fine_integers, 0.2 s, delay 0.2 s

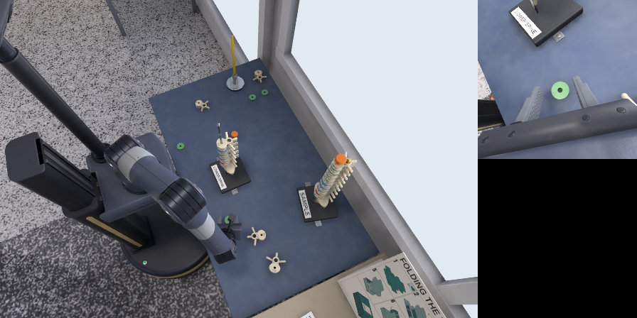R 302 -259 38, 26 62 -74, 92 -39 0, 53. Base. Camera 253 -581 1287, 14 40 -91, 92 -39 -3
30207,-25949,3848,-21796,-14389,-8410,5309,0,0,0

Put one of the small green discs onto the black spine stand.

30450,-25436,1628,-21817,-14395,-8408,5309,3,1,-1
